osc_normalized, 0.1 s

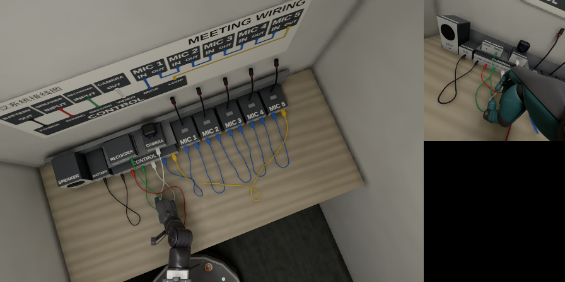R 600 -140 116, 5 33 -94, 99 -14 1, 9, tips 18 28 104, 18 68 105, 6 36 87, -9 31 78, -18 32 70. Base. Camera 560 -367 1404, 17 -7 -98, -42 -91 0

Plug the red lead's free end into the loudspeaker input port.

[-0.081, -0.026, -0.023, 0.003, 0.003, 0.109, 0.80, 0.000, 0.000, 0.000, 0.000, 0.000, 0.000, 0.000, 0.000, 0.000, 0.000, 0.000, 0.000, 0.000, 0.000, 0.000, 0.000, 0.000, 0.000]
